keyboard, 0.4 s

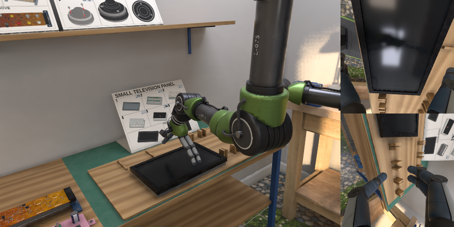R 289 435 923, -41 70 58, -41 -71 58, 44, tips 0 -31 146, 12 30 147, -12 30 147. L 6 478 885, 0 100 0, -58 0 81, 126, tips 0 106 124, 12 -102 128, -12 -104 128. Base. Camera 556, -2 33 94, 100 6 0

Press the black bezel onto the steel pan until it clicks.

L> d13 r61 s41 thumb 0 -1 1
